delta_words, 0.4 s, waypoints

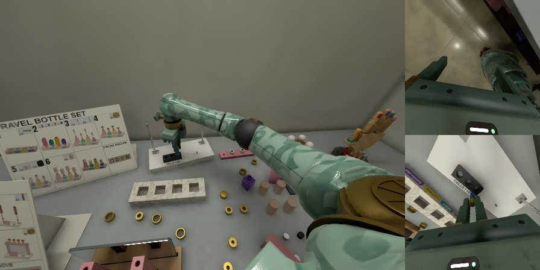R -112 442 469, 1 100 0, 30 0 95, 13. L -435 500 -159, 0 100 1, 82 0 57, 110. Base. Head -35 38. Camera 548, 0 62 79, 100 0 0

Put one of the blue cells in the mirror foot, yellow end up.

R left 58 down 5 near 7 tipaway 1 close 13 L right 0 tipaway 0 B500500500
